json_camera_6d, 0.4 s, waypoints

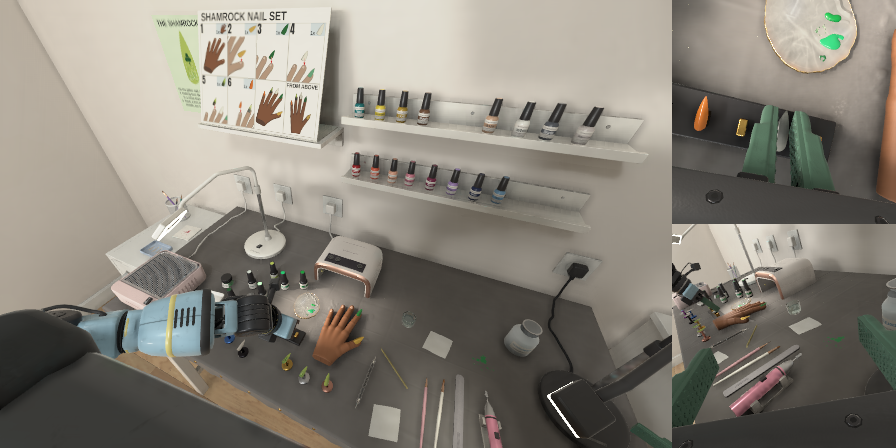R 464 366 393, -59 -43 68, 81 -29 52, 110. L -134 282 711, 19 44 88, 93 21 -31, 11. Base. Head 19 38. Camera 692, 0 -79 -61
{"right": {"position": [0.464, 0.366, 0.393], "rotation": [0.028, -0.853, -0.522, 0.806, -0.289, 0.517], "gripper": 0.110}, "left": {"position": [-0.134, 0.282, 0.711], "rotation": [0.325, -0.871, 0.368, 0.926, 0.215, -0.310], "gripper": 0.011}, "base": [0.000, 0.000, 0.000], "head": [0.330, 0.661]}

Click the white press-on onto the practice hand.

{"right": {"position": [0.464, 0.366, 0.393], "rotation": [0.029, -0.853, -0.521, 0.806, -0.289, 0.517], "gripper": 0.110}, "left": {"position": [-0.124, 0.269, 0.704], "rotation": [0.325, -0.871, 0.369, 0.926, 0.214, -0.309], "gripper": 0.008}, "base": [0.000, 0.000, 0.000], "head": [0.328, 0.662]}
